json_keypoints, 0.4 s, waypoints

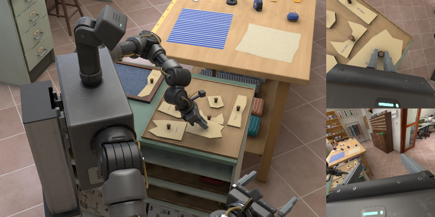R 424 -440 1248, 88 46 -14, 47 -88 1, 110. L 517 200 886, 60 -12 -79, -19 -98 0, 17. Base. Camera -38 -1000 2087, 22 73 -65, 96 -30 0
{"right": {"points": [318.6, -495.0, 1265.0, 393.2, -382.1, 1247.1, 454.1, -496.9, 1248.4]}, "left": {"points": [444.7, 214.2, 980.6, 513.4, 182.0, 885.8, 520.2, 218.1, 885.7]}, "base": [0.0, 0.0, 0.000]}

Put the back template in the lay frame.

{"right": {"points": [318.4, -494.8, 1265.1, 393.0, -382.0, 1247.2, 453.9, -496.8, 1248.6]}, "left": {"points": [419.7, 321.2, 982.0, 493.5, 327.8, 887.1, 489.1, 347.3, 887.1]}}
